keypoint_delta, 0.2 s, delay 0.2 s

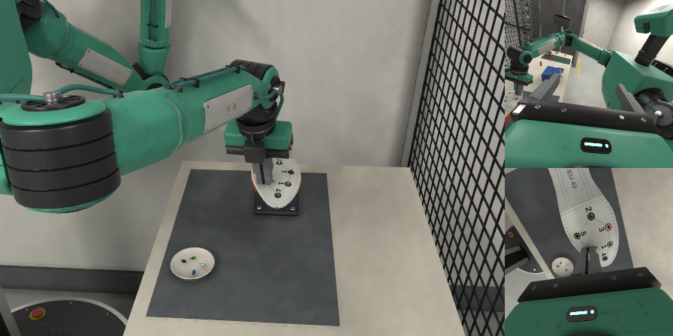R 15 541 762, 10 98 17, 97 -6 -25, 4. L -258 230 1038, -18 7 -98, -98 -11 17, 110. Camera 713, -1 56 83, 100 1 0

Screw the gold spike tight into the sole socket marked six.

R501501500485501504514499496 L500500500500500500500500500
